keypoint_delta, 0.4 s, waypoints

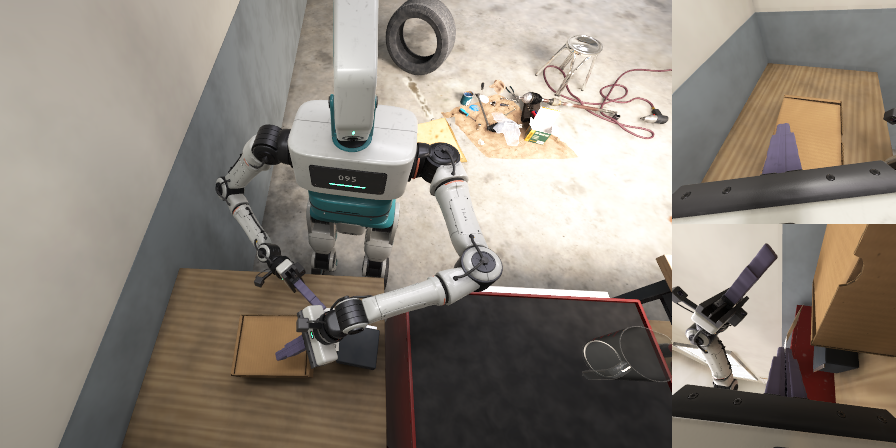R -67 894 213, 69 -9 -72, 8 100 -5, 0. L -160 844 83, -68 69 -23, -32 0 95, 0. Base. Camera 1058, -2 88 48, 100 3 0

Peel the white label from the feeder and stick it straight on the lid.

R415479478495518493494509496 L500500500500500500500500500 B500500500
